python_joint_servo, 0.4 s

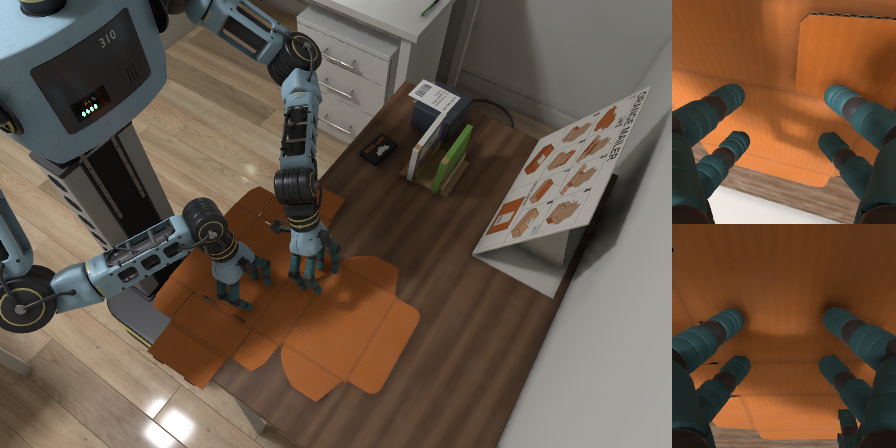R joints 35 26 -67 105 26 -87 -26, 434 -61 824, 30 1 -95, -4 100 0, 50, tips 18 -33 131, 19 33 131, -19 33 131, -19 -33 131. L joints 51 26 -74 88 43 -63 -23, 540 40 840, 38 -23 -90, -4 97 -26, 50, tips 19 33 131, 19 -33 131, -19 -33 131, -19 33 131. Torso joints 745. Base. Camera 819 -337 1776, -29 46 -84, 83 56 1
right.servo_j([0.606, 0.460, -1.165, 1.838, 0.456, -1.521, -0.457])
right.gripper.move(0.050)
right.move_thumb(0.018, -0.033, 0.131)
right.move_index(0.019, 0.033, 0.131)
right.move_middle(-0.019, 0.033, 0.131)
right.move_ring(-0.019, -0.033, 0.131)
left.servo_j([0.892, 0.459, -1.295, 1.534, 0.743, -1.093, -0.406])
left.gripper.move(0.050)
left.move_thumb(0.019, 0.033, 0.131)
left.move_index(0.019, -0.033, 0.131)
left.move_middle(-0.019, -0.033, 0.131)
left.move_ring(-0.019, 0.033, 0.131)
torso.move(0.745)
base.move(0.000, 0.000, 0.000)

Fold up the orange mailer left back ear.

right.servo_j([0.596, 0.463, -1.173, 1.821, 0.443, -1.494, -0.457])
right.gripper.move(0.051)
right.move_thumb(0.019, -0.033, 0.131)
right.move_index(0.019, 0.034, 0.132)
right.move_middle(-0.019, 0.034, 0.132)
left.servo_j([0.920, 0.581, -1.266, 1.650, 0.816, -1.126, -0.435])
left.gripper.move(0.051)
left.move_thumb(0.019, 0.034, 0.131)
left.move_index(0.019, -0.033, 0.132)
left.move_middle(-0.019, -0.033, 0.132)
